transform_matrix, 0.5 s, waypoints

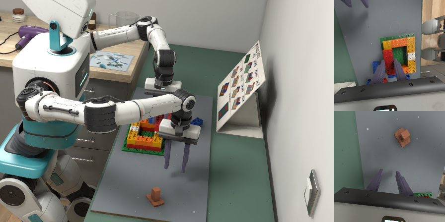R 516 -205 60, 0 0 -100, -99 17 0, 48. L 437 11 102, 0 0 -100, -100 0 0, 30. Base. Camera 517 -1508 1024, -3 87 -50, 99 9 9
right matrix: -0.166 -0.986 0.002 0.516 -0.986 0.166 -0.003 -0.205 0.003 -0.002 -1.000 0.060; gripper: 0.048
left matrix: 0.003 -1.000 0.003 0.437 -1.000 -0.003 -0.002 0.011 0.002 -0.003 -1.000 0.102; gripper: 0.030
base: 0.000 0.000 0.000

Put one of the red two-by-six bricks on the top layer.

right matrix: -0.166 -0.986 0.002 0.516 -0.986 0.166 -0.003 -0.205 0.002 -0.002 -1.000 0.060
left matrix: 0.007 -1.000 0.003 0.437 -1.000 -0.007 -0.003 0.013 0.003 -0.003 -1.000 0.092; gripper: 0.020
